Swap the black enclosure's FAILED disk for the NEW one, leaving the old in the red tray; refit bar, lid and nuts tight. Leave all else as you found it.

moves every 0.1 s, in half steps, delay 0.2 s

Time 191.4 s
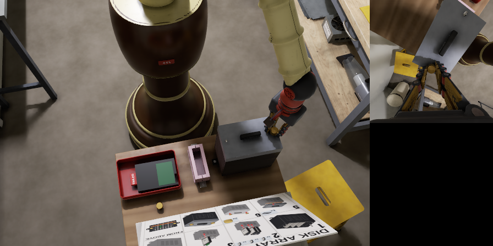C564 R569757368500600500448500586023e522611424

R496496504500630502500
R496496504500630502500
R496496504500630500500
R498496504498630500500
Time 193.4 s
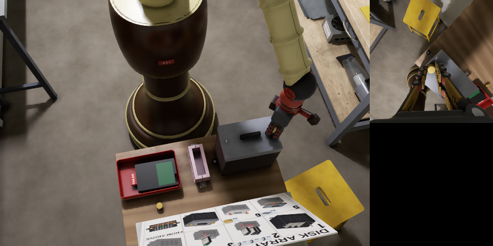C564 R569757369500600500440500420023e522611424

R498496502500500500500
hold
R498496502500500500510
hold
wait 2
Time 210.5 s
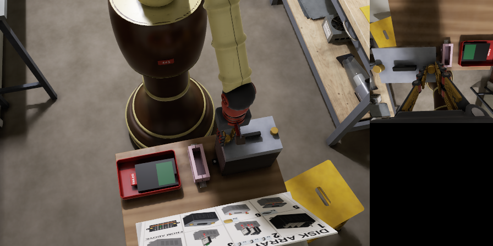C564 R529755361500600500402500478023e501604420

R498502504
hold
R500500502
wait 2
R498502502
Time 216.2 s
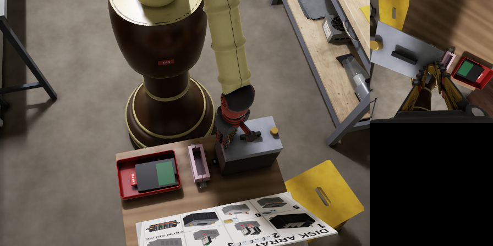C564 R529756360500600500422500438023e501605419

hold
hold
hold
R498496502500500500510
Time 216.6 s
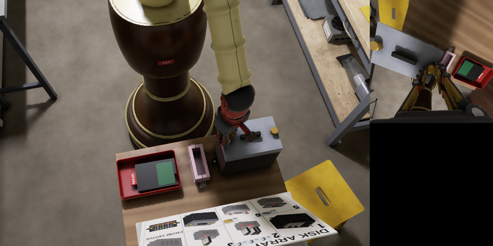C564 R529756360500600500421500438023e501605419

hold
hold
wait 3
R498498502500496500500
R498498502500460500500
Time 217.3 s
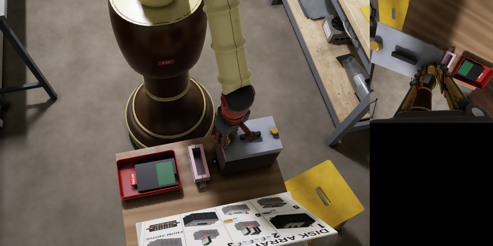C564 R529756360500600500421500438033e501605419

R498500502500412500500
R498498502500380500500
R498498502500372498500
R498496502500370498500
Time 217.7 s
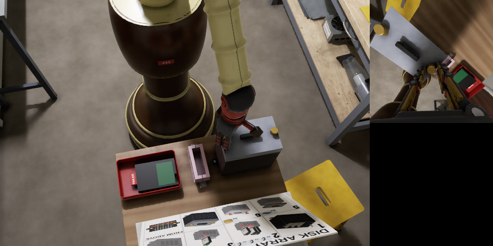C564 R529757360499600500460500408033e501605419

R496496502500370498500
R498496502500370498500
R498496502500370500500
R498496502500370500500
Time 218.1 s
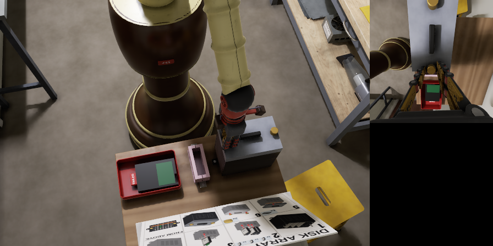C564 R529757360500600500537499407033e501605419

R498496502500370500500
R498496502500370498500
R498496502500370498500
R498496502500370500500
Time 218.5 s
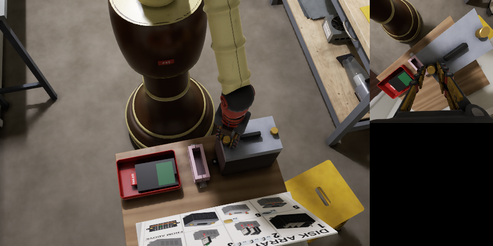C564 R529756360500600500598500482033e501605419

R498496502500370500500
R498498502500370500500
R498498502500370500500
R498496502500370500500
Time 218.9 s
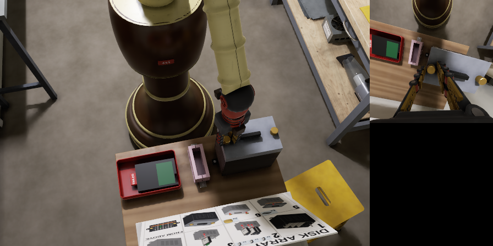C564 R529756360500600500582500557033e501605419

R498496502502370500500
R498496502502370498500
R498496502500370498500
R498496502498370498500
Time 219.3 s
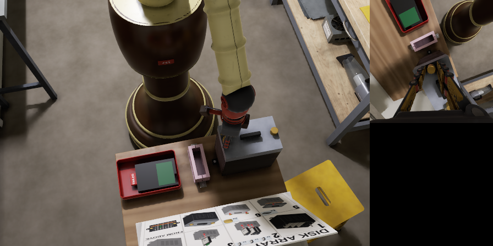C564 R529757360500600501495499600033e501605419

R498496502500370500500
R498496504500370500500
R498496502500370498500
R498496502500370498500
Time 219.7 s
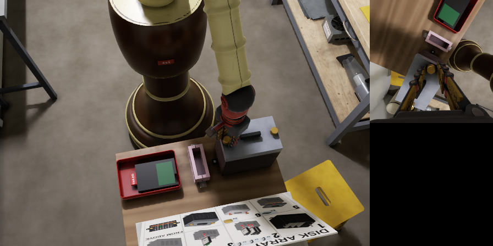C564 R529756360499600500419499558033e501605419

R496496502500374500485
R498496502500410500500
R498496502500458500500
hold
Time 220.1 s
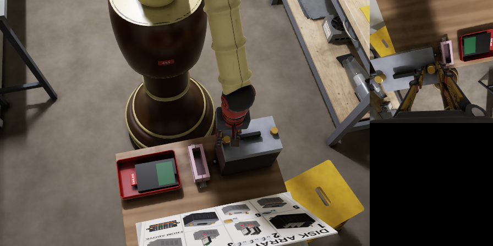C564 R529756360499600500401499486033e501605419

hold
hold
hold
hold
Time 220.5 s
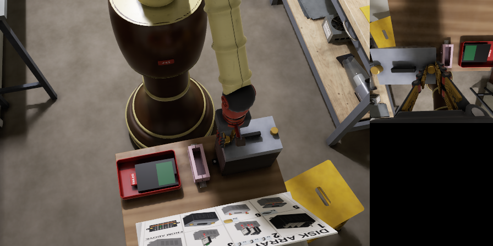C564 R529756360499600500403499477024e501605419

R498496502500504500494
R498496502500540500500
R498498502500588500500
R498498502500620500500
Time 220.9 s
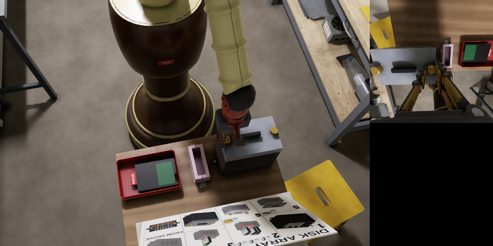C564 R529756360499600500401499486023e501605419

R498496502498630500500
R498496502498630500500
R498498502500630500500
R498498502500630500500
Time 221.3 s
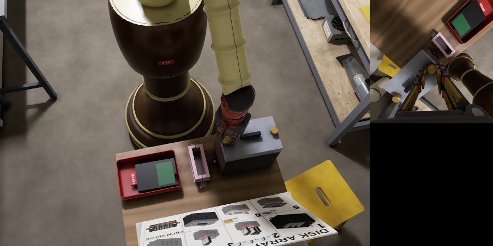C564 R529756360500600500425500566023e501605419

R498498504500630500500
R498498504500630500500
R498498504500630500500
R498498504500630500500
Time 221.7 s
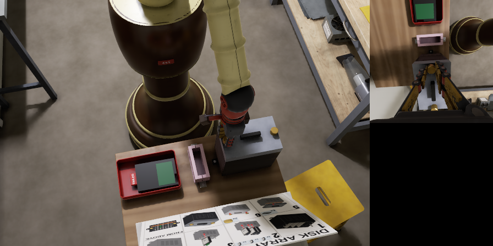C564 R529756360500600500493500600023e501605419

R498498504500630500500
R498498504500630502500
R498498502500630502500
R498498502500630500500
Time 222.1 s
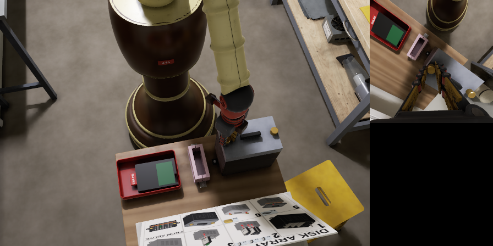C564 R529756360501600500581500559023e501605419

R498498502500630500500
R498498502500630500500
R498498502500630500500
R498498502500632502500
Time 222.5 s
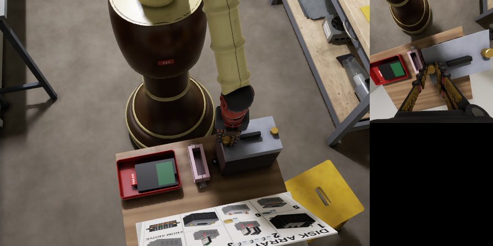C564 R529756360501600500596499473023e501605419

R498498502500630502500
R498498502500630502500
R498498502498630500500
R498498502498630500500
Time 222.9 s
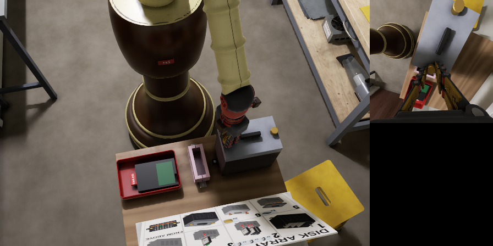C564 R529756360500600500539500408023e501605419

R498498502500630500500
R498498502500630502500
R498496502500628502500
R498496502500590500500
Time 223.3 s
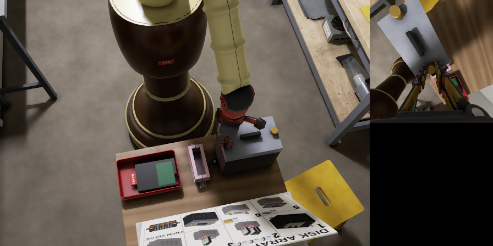C564 R529756360500600500452500412023e501605419

R498496502500542500500
hold
hold
hold
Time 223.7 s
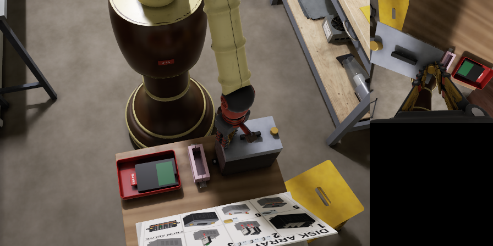C564 R529756360500600500421500438023e501605419

hold
hold
R496496502
hold
hold
R496496502498500500510
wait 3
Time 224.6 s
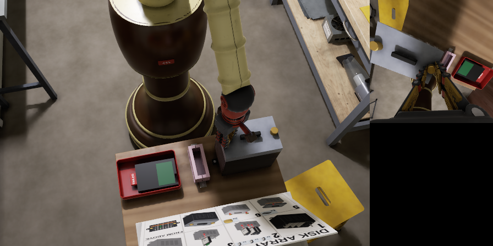C564 R529756360500600499421500438024e501605419

hold
hold
R500498504500482500500
R498498504500436500500
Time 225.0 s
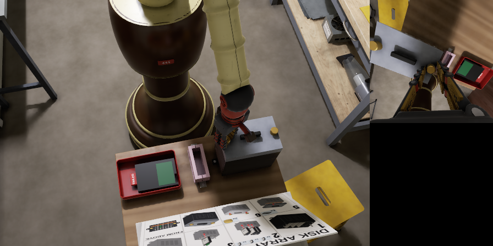C564 R529756360500600499421500438033e501605419

R498496502500394500500
R498496502500372500500
R498496502500370500500
R496498502502370500500
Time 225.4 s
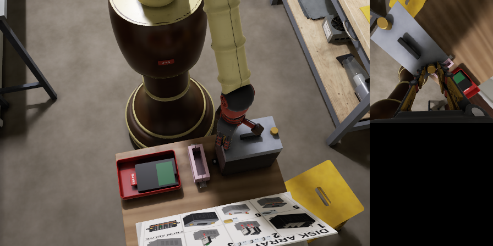C564 R529756360500600499471499404033e501605420

R496496502502370498500
R498496502502370498500
R498496502500370498500
R498496502500370500500
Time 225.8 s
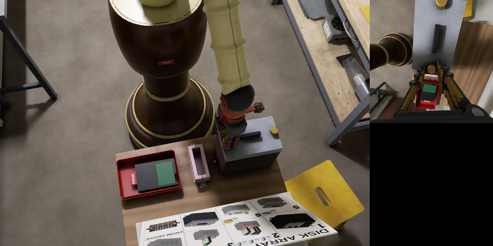C564 R529757360500600500557500418033e501605419

R498496502500370500500
R498496502500370498500
R498498502500370498500
R498498502500370498500
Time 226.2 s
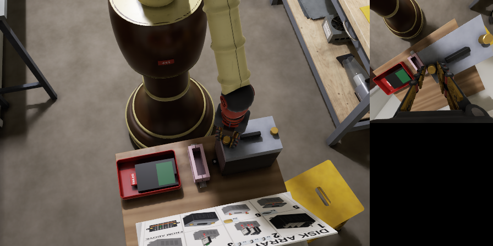C564 R529756360500600500600500493033e501605419

R498496502500370500500
R498496502500370500500
R498496502500370500500
R498496502500370500500
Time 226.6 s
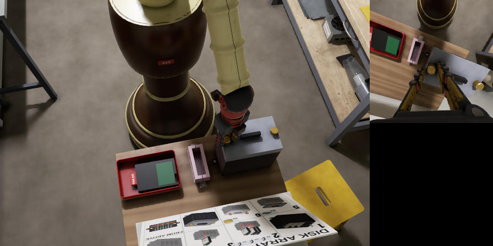C564 R529756360500600500567500574033e501605419

R498496502500370498500
R498496502500370498500
R498498502500370500500
R498496502500370500500
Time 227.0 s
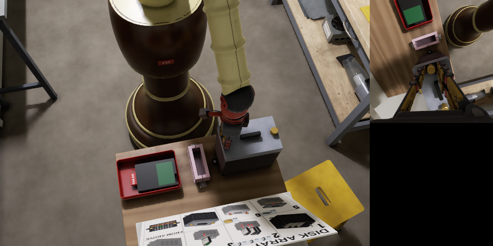C564 R529756360500600500495500600033e501605419

R498496502500370500500
R498496502500370498500
R498498502500370498500
R498496502500370498500
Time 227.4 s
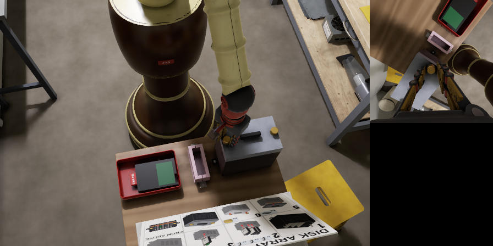C564 R529756360499600500419500558033e501605419

R498496502500390500485
R498496502500436500500
hold
hold
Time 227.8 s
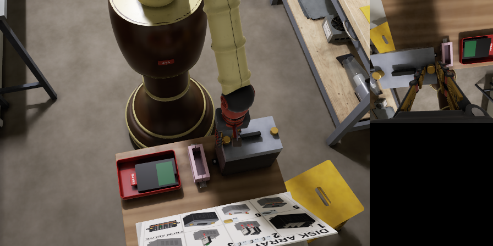C564 R529756360500600500402499479033e501605419

R498496502500500500500
hold
hold
R496496502500500500494
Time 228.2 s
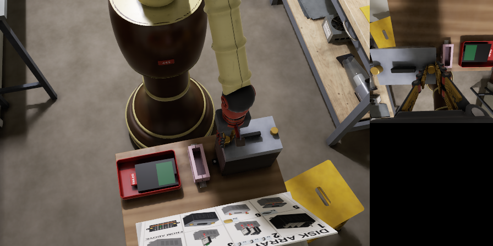C564 R529757360500600500403500478024e501605419

R496496502500518500500
R496496502500564500500
R496496502500608500500
R496496502500628502500
